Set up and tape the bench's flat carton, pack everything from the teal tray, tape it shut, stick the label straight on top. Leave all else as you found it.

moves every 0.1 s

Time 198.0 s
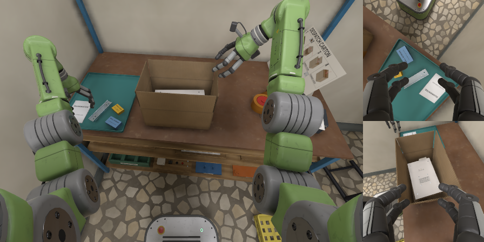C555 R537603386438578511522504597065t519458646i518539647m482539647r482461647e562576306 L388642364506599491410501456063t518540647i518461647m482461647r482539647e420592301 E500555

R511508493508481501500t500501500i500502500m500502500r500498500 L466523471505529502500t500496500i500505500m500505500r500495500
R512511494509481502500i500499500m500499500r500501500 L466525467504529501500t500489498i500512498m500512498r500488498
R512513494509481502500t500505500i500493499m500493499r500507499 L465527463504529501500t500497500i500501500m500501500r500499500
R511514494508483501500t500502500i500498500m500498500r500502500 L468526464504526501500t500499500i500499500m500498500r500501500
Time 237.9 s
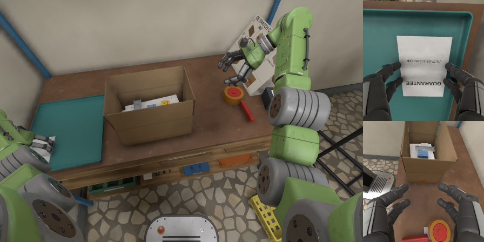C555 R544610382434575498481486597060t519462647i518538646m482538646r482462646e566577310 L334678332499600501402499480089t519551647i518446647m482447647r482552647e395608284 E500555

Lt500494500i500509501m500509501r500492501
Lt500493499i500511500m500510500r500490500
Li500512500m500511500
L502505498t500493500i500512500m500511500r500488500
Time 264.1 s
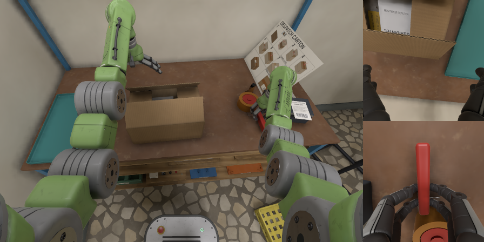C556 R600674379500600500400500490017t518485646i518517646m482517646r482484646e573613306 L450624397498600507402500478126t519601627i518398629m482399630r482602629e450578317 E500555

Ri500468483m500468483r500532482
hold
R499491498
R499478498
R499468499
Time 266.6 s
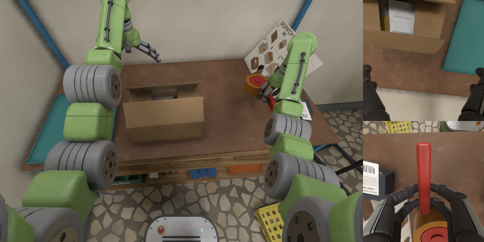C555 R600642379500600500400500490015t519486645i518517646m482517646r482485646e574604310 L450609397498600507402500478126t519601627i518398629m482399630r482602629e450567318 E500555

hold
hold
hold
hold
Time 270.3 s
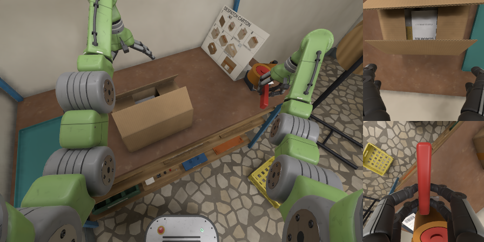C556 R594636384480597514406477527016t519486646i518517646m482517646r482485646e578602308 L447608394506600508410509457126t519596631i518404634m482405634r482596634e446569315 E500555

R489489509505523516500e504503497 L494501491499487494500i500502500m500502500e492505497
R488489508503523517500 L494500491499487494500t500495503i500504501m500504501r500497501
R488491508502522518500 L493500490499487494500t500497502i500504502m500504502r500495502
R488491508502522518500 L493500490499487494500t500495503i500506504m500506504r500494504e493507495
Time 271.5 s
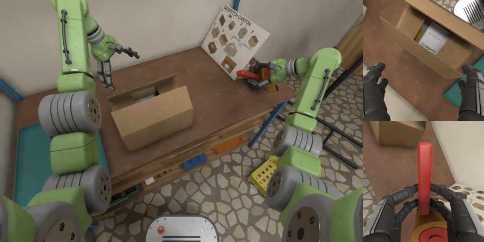C556 R578626398441564550504441581016t519486646i518517646m482516646r482484646e580608302 L441609384525596513454523414126t519584641i518417641m482417641r482583641e438575305 E500555

R489495508495517521500 L495501488498487494500t500497502i500502502m500503502r500498502
R488497507495517521500e495505495 L495501487498487494500t500497502i500501501m500502502r500499501e495509492
R488497507495516521500 L496501488498488494500i500499501m500499501r500501501
R488498508494516521500 L496501488498488494500t500498502i500503502m500503502r500498502
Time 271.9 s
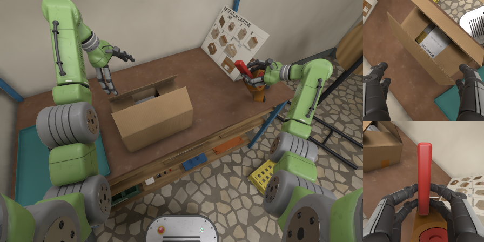C555 R574627402436550559540456581016t519485646i518517646m482516646r482484646e579612299 L439611380530594515472524407126t519579643i518420643m482421644r482579643e436580300 E500555

R488499508493515522500 L496502488497488493500t500497502r500497502
R488498508493515522500 L496501487497488493500t500496502i500505502m500507503r500495502
R488499508493514522500 L496501487497488493500t500488504i500517506m500519506r500483506e496507491
R488499507493514523500 L497501487497488494500t500497502i500503502m500504501r500496502e497510492
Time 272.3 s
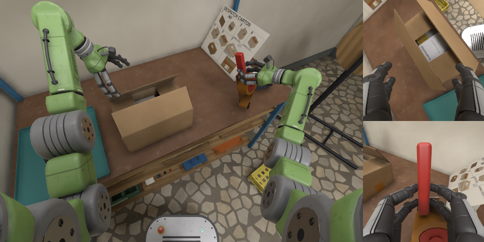C555 R569626407435536567566483573016t519485646i518517646m482516646r482484646e576616296 L438611375536592518491522403125t519571647i518430647m482433649r482569648e435581295 E500555

R488499507493513523500 L497501487497488494500t500499500i500501500r500499500
R489499508493513523500 L497501487497488494500t500501499i500499498m500496497r500502498
R489500508492512523500 L497502487496489493500t500498499i500501499m500499499e497505489
R488502507492511524500 L498502487496489493500t500495502i500508502m500509502r500492502e497508491
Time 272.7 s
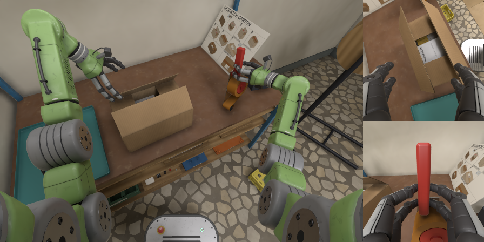C555 R565625411438522575578516560016t519485646i518517646m482516646r482485646e572621294 L437611371541589520510518402124t519571646i518430646m482430646r482570647e434583290 E500555

R488502508492511524500e490506497 L498501487496489493500t500497500i500502500m500502500r500498500e497511492
R488503508492511525500e490505496 L498502486496489493500t500495501i500507502m500506502r500494502e498512491
R488501508492510525500 L498501486497489493500t500488502i500517503m500516503r500483503e498511490
R489504506492510525500 L499503486496489493500t500498499i500502499m500502499r500498499e499511489
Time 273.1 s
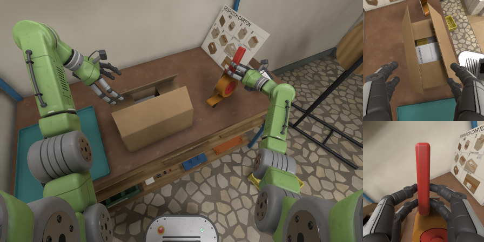C555 R560627415443511582574549545016t519485646i518517646m482516646r482485646e568623291 L437612366546586523527511404103t519561649i518442649m482442649r482558649e434588285 E500555

R489504507492509525500 L499504487496489493500t500500499i500497499m500497499r500503499e499511490
R488506508492509526500e494504499 L499504487496489494500t500497500i500504500m500504500r500497500e499513491
R488508508492508526500 L500506486496490493500t500500499i500498498m500498498r500502498e499514490
R489507507493508524500 L500506487496491494500t500496500i500504500m500503500r500497500e500512490
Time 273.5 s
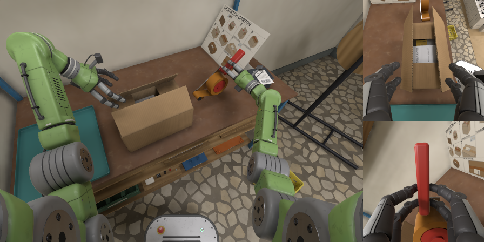C555 R556629419451501587555578530016t518485646i518517646m482517646r482485646e564626290 L437614361550583526542503409103t519561647i518442648m482442648r482559648e434593280 E500555

R493504504495505516500 L499504491497494496500t500487500i500516500m500516500r500484500e499509495
Re497498500 Lt500501499i500497499m500498499r500502499
Lt500505499
R500498498 Lt500508499
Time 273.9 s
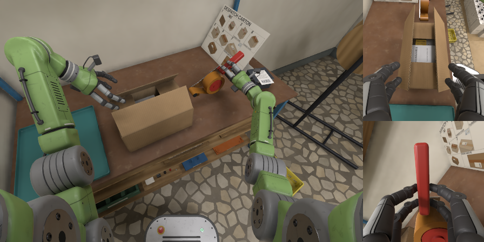C555 R555631420454499589549583526016t518485646i518516646m482517646r482486646e562627290 L437614360551582526546500411103t519560647i518441647m482442647r482559647e434595279 E500555

R500499498499500500500 Lm500495499
hold
L501499499
hold
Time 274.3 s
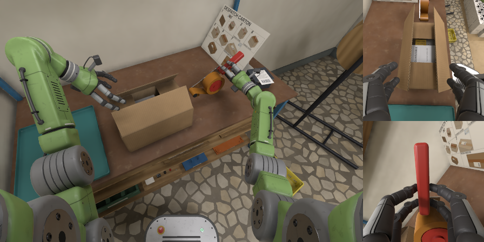C555 R555631420454500589549583525016t518485646i518516646m482517646r482486646e562626289 L437614360551582526545500411107t519561647i518438647m482439647r482561647e434595279 E500555

hold
hold
R498499498e500498502 L500508498t500499500i500501500m500501500r500499500e500511502
R496501497499500501500e499497501 L500517498500499500500t500496500i500503500m500503500r500497500e500520501
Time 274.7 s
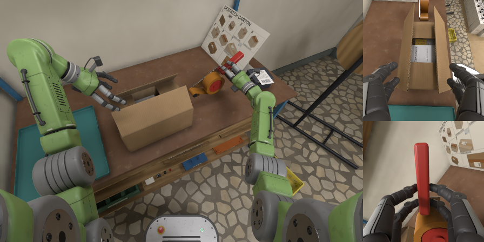C555 R554631420454500589549583525016t518485646i518516646m482517646r482486646e562626289 L437617360551582526545500411106t519561646i518439646m482439647r482561647e434596279 E500555

R494503495e497503498 L501528498500499499500t500494501i500505501m500504501r500496501e500514501
R493504494 L501533498t500489501i500513502m500512502r500488502
R493505494500500501500 L500534497t500498500i500504500m500504500r500496500
R493504495 L500531497t500500499i500503499m500498499r500502499
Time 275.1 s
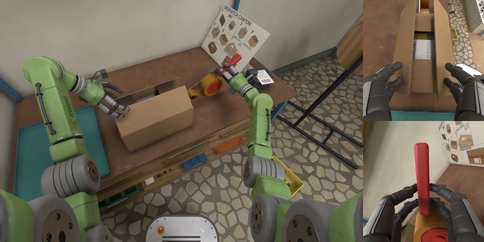C555 R552633418454500589549584525016t518485646i518516646m482517646r482486646e561628288 L437629360551582527546500411090t518553647i518447647m482445647r482554647e435603277 E500555

R493504495 L500529498t500502499i500500499r500505499
R492505495 L500527498t500499500i500502500
R492505495 L500525499t500498500i500501500m500503501r500498500
R492505495 L500524498t500494500i500511500m500515502r500485501
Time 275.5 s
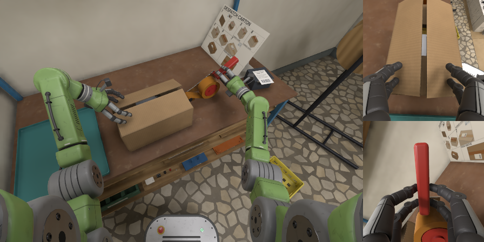C555 R549635417454500589549584525016t518485646i518516646m482517646r482486646e559629286 L437636360551582527546501411089t518553647i518448647m482438645r482561646e435608276 E500555

R491503495499500503500 L500521498t500493501i500512500m500518502r500484502
R490503495497500505500 L500517498t500493501i500512500m500519502r500483502
R489501495496500507500 Lt500494500i500509499m500521501r500481501
R488500495496500508500 L500511498t500494499i500508499m500522501r500479501
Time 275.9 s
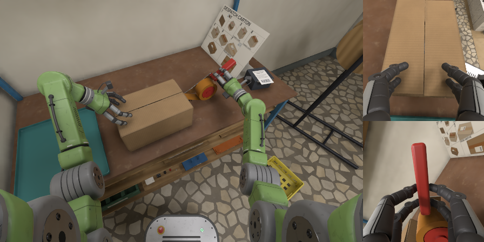C555 R545637415455500589543587522016t518484646i518516646m482519646r482488646e557631284 L437639360551582527546501411066t518544647i518462646m482445646r482557646e435610276 E500555

R491497496t500522489i500470485r500528485 Lt500494499i500507499m500523500r500477500
R493491498i500471485r500525486 Lt500508500i500485501m500502501r500493501
R495485499 Lr500494501
R496478499499499503500t502523489r500523487 Lm500497501
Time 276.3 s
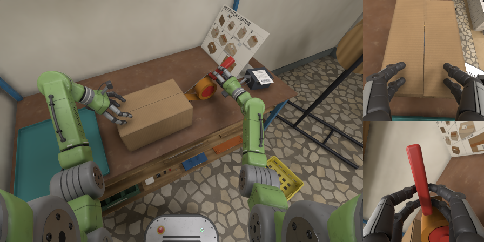C555 R544634414455500589542588521016t516484646i518516646m482522646r482490645e556631283 L437639360551582527546500411078t518548647i518454647m482452646r482553646e435610276 E500555

R497475499 Lm500496501
R497477499 Lr500494502
R496485499 L499510499m500495501
R496493500 Lm500494501r500494502
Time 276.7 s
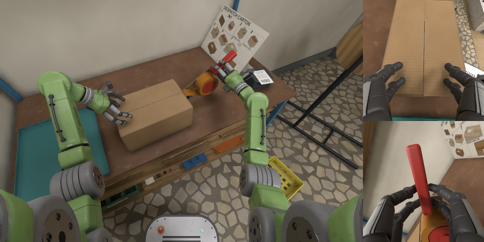C555 R544625414454500589542588522016t517484646i518516646m482522646r482490645e556629283 L437639360551582527546500411086t518551647i518449647m482452646r482553646e435610276 E500555

R496498500 Lr500493502
Lm500493501
R496497499
R496491499 Lm500492500r500492501
R496484500i499472485m499462480r499522488 Lm500491500
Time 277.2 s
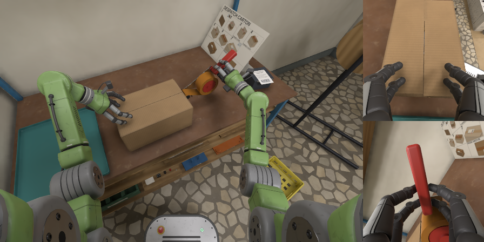C555 R544625415454500589542588522016t517484646i518516646m482522646r482490645e556629283 L437639360551582527546500411086t518551647i518449647m482452647r482553647e435610276 E500555

R494479499500500500500
R492477498502500496500 Lm500490500r500492502
R490476496504499492500 Lr500491502
R492476497505500490500i499470485m499465482r499526486 Lm500489499r500491501
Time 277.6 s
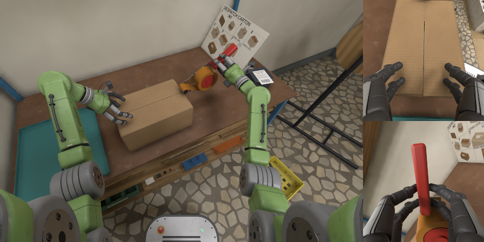C555 R542617414454500589546585524016t518485646i518516646m482519646r482487646e556627283 L437639361551582527546500411086t518551647i518449647m482451647r482552647e435610277 E500555

R494485498503500493500i499470485m499465481r499527486 Lr500491501
Lm500489499
Lr500491501
R499499501
Ri499470485m499465481r499526486
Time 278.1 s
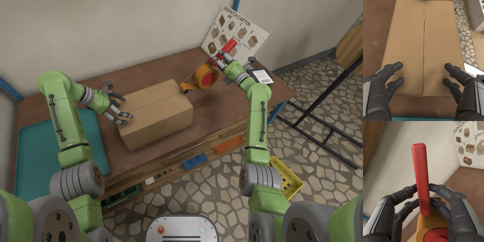C555 R541612413454500589553580527016t518485646i518516646m482519646r482487646e556626283 L437639361551582526546500411086t518551647i518449647m482449647r482552647e435610277 E500555

R499499500500500500500
R494494498502500496500 Lm500490500r500490501
R486485495505500490500i499470485m499465481r499526486
R480477493508500486500i499470485m499465482r499526487
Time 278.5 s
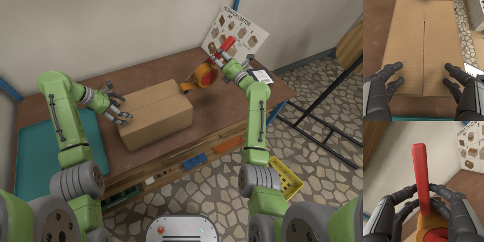C555 R538608412454500589561573531016t518485646i518516646m482519646r482487646e555626283 L437639361551582527546500411086t518551647i518449647m482449647r482552647e435610277 E500555

R477476491509500484500i499470485m499465482r499526487
R475478489509499483500t501523488i499470485m499465481r499526486 Lm500491499
R474480488509499483500i499470485m499465481r499526486
R474482488508500483500i499470485m499464480r499526486 Lr500489501
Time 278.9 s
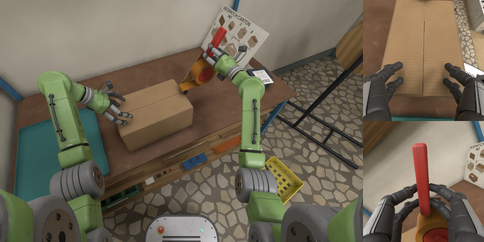C555 R528600407454500589576552540016t518485646i518516646m482518645r482487646e552626280 L437639361551582526546500411086t518551647i518449647m482448647r482552647e435610277 E500555

R474485488508500484500i499470485m499465481r499527486
R477489489508500485500i499470485m499465481r499527486
R480496491508500486500i499470485m499465481r499527486
R483500493506499489500i499470485m499465481r498527486 Lm500493500
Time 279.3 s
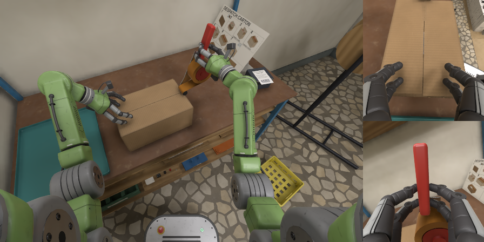C555 R521596403454500589584532543016t518485646i518516646m482518645r482486646e549627277 L437639361551582526546500411086t518551647i518449647m482447646r482552647e435610277 E500555

R485502494503499494500i498470485m499465481r498527486
R483502493501500497500i498470484m499466481r498528485 Lm500494500
R478501490i498470485m499467482r498529485
R472500487501500498500i498470485m499468482r498530485 Lr500489501
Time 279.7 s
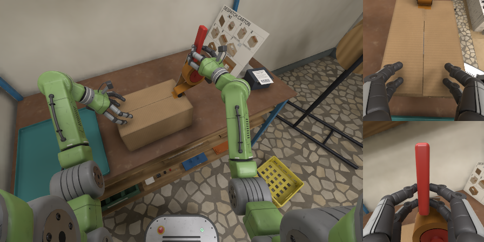C555 R514596400454500589586526545016t519485646i518517646m482517645r482485646e547628274 L437639361551582526546500411086t518551647i518449647m482447646r482552647e435610277 E500555

R467499485501499497500i498470485m499468482r498530485 Lm500495500
R468499486501499497500i498470485m499468482r498530485 Lr500488501
R474499488501500497500i498470485m499468482r498530485 Lr500488500
R482500492i498470485m499468482r498530485 Lm500496500
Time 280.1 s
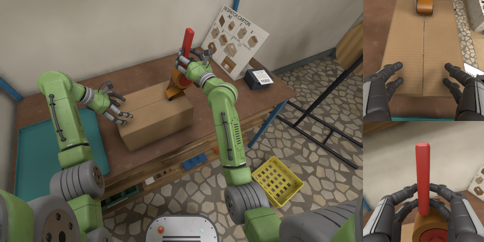C555 R502596394454500589586523545016t519485646i518517646m482516645r482485646e544628270 L437639361551582526546500411086t518551647i518449647m482447646r482552647e435610277 E500555

R491500497501500498500i499470485m499468482r498530485
Ri499470485m499468482r498530485
Ri499470485m499468482r499530485 L499510500500500500500m500497500
Ri499470485m499468483r499530485
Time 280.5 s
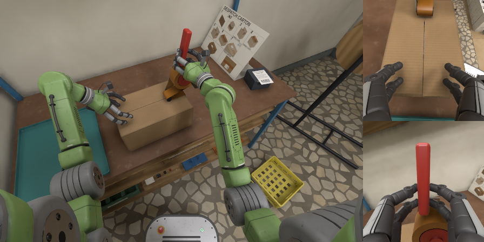C555 R500595393454500589586522545016t519485646i518517646m482516645r482485646e543628269 L437639361551582527546500411086t518551647i518449647m482447646r482552646e435610277 E500555

R499500501i499470485m499468483r499530485
R493500498i499470484m499468482r499530484 L499507500m500498500r500487501
R484500493501500497500i499470484m499468482r499530484 L499502500
R471500487502500495500i499470484m499468482r499530484 L498495500m500499501
R461499481503500494500i499469485m499468483r499530485 L497486499r500491501
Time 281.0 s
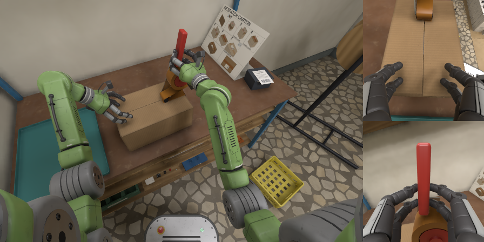C555 R495595390454500589587519545016t519486646i518517646m482516645r482485646e542628267 L437639360551582526546499411086t518551647i518449647m482446646r482543647e435609276 E500555

R455498476504499492500i499469485m499468483r499530485 L487479493502500497500m500501501r500501501
R455497473505499491500i499469485m499468483r499530485 L469478482505500493500m500503500r500509500
R456497474505500490500i499469485m499469483r499531485 L454481476506500490500r500510500
R456499476505500489500i499469484m499469483r499531484 L446482477505500490500r500508499
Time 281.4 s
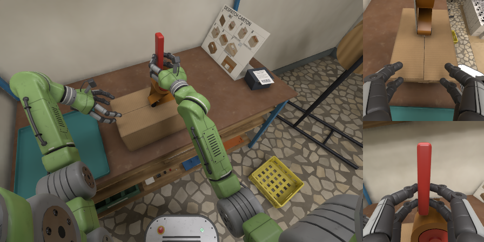C555 R477593380454500589588508546016t519486646i518517646m482516645r482484646e538628263 L427631355557576531546500411086t518551647i518449647m482448647r482547647e431605273 E500555

R456500477505500489500i499469484m499469483r499531484 L443481484
R457502478505500489500i499469484m499469483r499531484 L442480493499500501500
R458504478505499490500i499469484m499469483r499531484 L443478499497500506500e466470518
R459505478505499490500 L443476501496500507500e465468520
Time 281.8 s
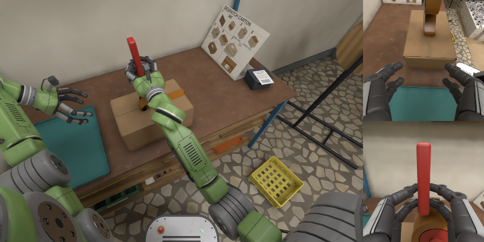C555 R462592372454500589589494546016t519485646i518517646m482516645r482485646e533627263 L406624351560573531546500411086t518551647i518449647m482449647r482551647e418594277 E500555

R459507478504500490500 L442476501496500507500
R458509477504500490500i499469484m499469483r499530484 L442476501497500508500
R458511477504500490500i499469484m499468483r499529485 L442477501497499508500
R458513478504499490500i499469484m499467482r499528486 L442477501497499508500
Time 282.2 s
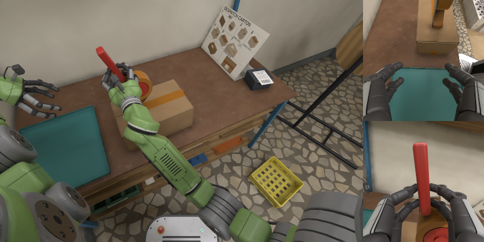C555 R443593362454499589587477544016t518485646i518517646m482519646r482488645e526627262 L379615351553581527546500411086t518551647i518449647m482449647r482551647e403579284 E500555

R458513478504499490500i499469484m499465482r499525487 L444477501497499508500
R458513478503500491500i499470484m499465482r499524488 L448478502497499508500
R457513477503500492500i499470485m499464482r499523489e485499499 L462483501498499506500e474482512
R456514476503499492500i499471485m499464482r499523489e474497498 L481491501
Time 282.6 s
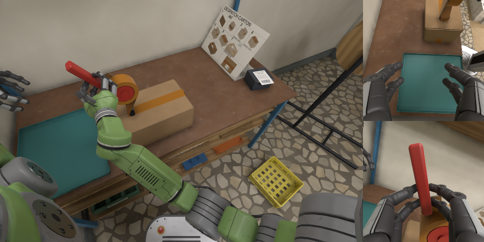C555 R428596354454499589583463542016t518484646i518516646m482521646r482489645e517625262 L360607351547585524546499411086t518551647i518449647m482449647r482551647e390566290 E500555

R460513477503499493500i499471485m499464482r499523489
R467511481502500495500i499471485m499464482r499522489
R479508487500500498500t502524488i499471485m499463481r499522489 L502498500500500501500
R490506494i499471485m499463481r498522489 L502499499
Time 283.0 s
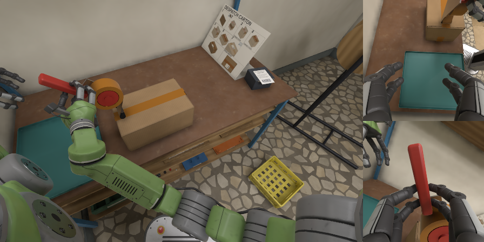C555 R413597346454499589577450539016t517484646i518516646m482521646r482489645e509622261 L357605352545586524547500412086t518551647i518449647m482449647r482551647e389566290 E500555

R498504498498499502500i498471485m499463481r498522489
R501504499i498471485m499464481r498522489
R501504499i498471485m498464481r498522489
Ri498471485m498464481r498522489
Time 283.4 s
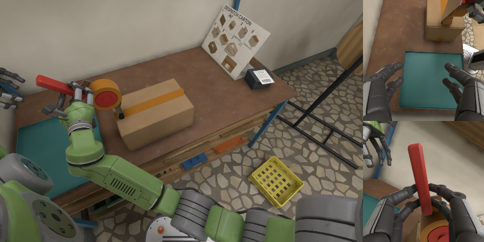C555 R411598345454499589577449540016t518484646i518516646m482521646r482489645e508622261 L357605352545586523547500411086t518551647i518449647m482449647r482551647e389566290 E500555

Ri498471485m498463481r498522489
Ri498471485m498463481r498522489 L502500499
Ri498471485m498463481r498522489
Ri498471485m498463481r498522489
Ri498471485m498463481r498522489
Ri498471485m498463481r498522489
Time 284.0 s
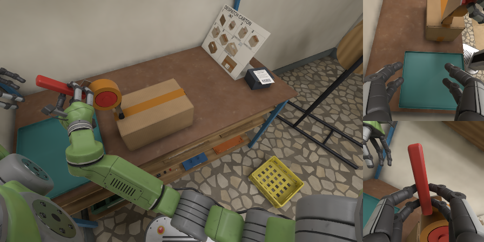C555 R411598345454499589576449540016t518484646i518516646m482521646r482489645e508622261 L357605352545586523547500411086t518551647i518449647m482449647r482551647e389566290 E500555

R499505499498500502500i498471485m498463481r498522489
R491507495499500501500i498471485m498463481r498521489
R482509490500500498500i498471485m498463481r498521489
R474511485502500495500i498472486m498463481r498521490
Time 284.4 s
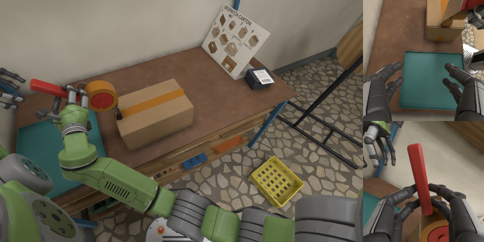C555 R406599343454500589574445538016t518484646i518516646m482521646r482489645e506621260 L357605352545586523547500412086t518551647i518449647m482449647r482551647e389566290 E500555

R475510486502500494500i498472486m498463481r498521490
R484507491501499497500i498472486m498463481r498521490
Ri498471485m498463480r498521489
Ri498469484m498469482r498530485
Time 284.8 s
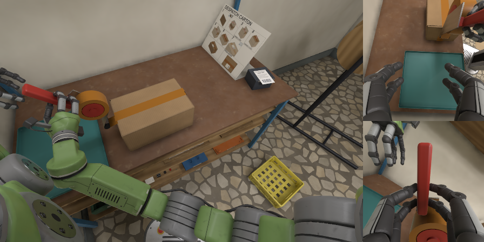C555 R401602340453500588571441538016t520485646i518516646m482514645r482482647e502620259 L358605352545586523547500412086t518551647i518449647m482449647r482551647e390566290 E500555

Ri498470485m498471484r498534483 L504497498
Ri498470485m498471484r498533483
Ri498470485m498471484r498533483
Ri498470484m498471483r498533483
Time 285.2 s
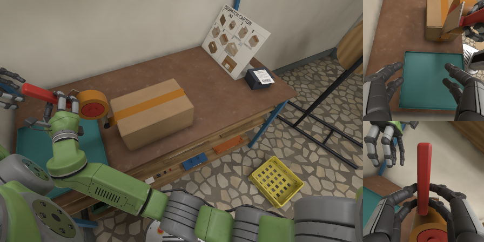C555 R401602340453500588572442538016t520485646i518516646m482514645r482483647e502620259 L358605351545586523547500411086t518551647i518449647m482449647r482551647e390566290 E500555

R501499499501500499500i498470485m498471484r498532484
Ri498470485m498471484r498532484 L498492498500500503500
Ri498470485m498471484r498532484 L491480496501499507500
Ri498470485m498471484r498533484 L481465494502498513500
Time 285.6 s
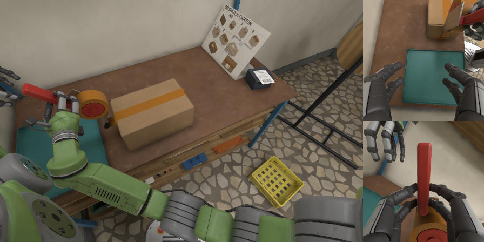C555 R401602340453500588571441538016t520485646i518516646m482514645r482483647e502620259 L355600351539589524547503412086t518551647i518449647m482449647r482551647e390564290 E500555

Ri498470485m498471484r498533483 L473454492502497518500
Ri498470485m498471484r498533483 L469446492502497521500e497474500
R501498498500501498500i498470485m498471484r498533484e498496501 L467444492502497522500e498470499
Ri498470485m499471484r498532484e496498501 L467444492502497522500e498470500
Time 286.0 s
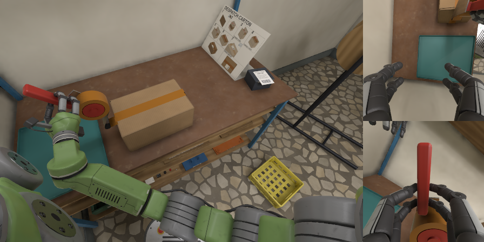C555 R401603340454500589571441538016t520485646i518516646m482514645r482483647e502620259 L342583349515595528548517414086t518551647i518449647m482449647r482551647e389554289 E500555

R501499499501500499500i499470485m499471484r499533483e497501501 L467445492502497522500e497474500
R499499498502500498500i499470485m499471484r499533483e498501501 L470449493502497520500e497479501
R496503495503500494500i499470485m499471484r499533483e494498500 L477459494502498517500e498484501
R490508491506500490500i499470485m499471484r499533483e491496498 L486475496501499511500
